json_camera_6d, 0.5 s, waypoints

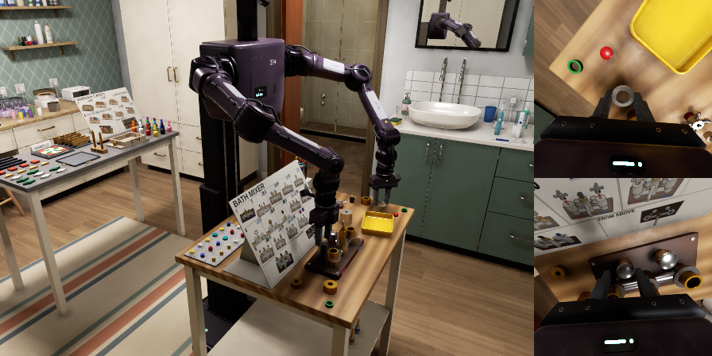R 188 204 1365, 1 92 40, 65 -31 70, 45. L 482 101 1724, 1 92 40, -97 10 -20, 39. Base. Camera 814, -1 -92 -40
{"right": {"position": [0.188, 0.204, 1.365], "rotation": [-0.763, -0.252, 0.595, 0.646, -0.308, 0.698], "gripper": 0.045}, "left": {"position": [0.482, 0.101, 1.724], "rotation": [0.224, 0.384, -0.896, -0.974, 0.096, -0.203], "gripper": 0.039}, "base": [0.000, 0.000, 0.000]}

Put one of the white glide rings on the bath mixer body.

{"right": {"position": [0.088, 0.233, 1.246], "rotation": [-0.913, -0.156, 0.378, 0.409, -0.364, 0.837], "gripper": 0.045}, "left": {"position": [0.392, 0.099, 1.569], "rotation": [0.224, 0.386, -0.895, -0.975, 0.096, -0.203], "gripper": 0.035}, "base": [0.000, 0.000, 0.000]}
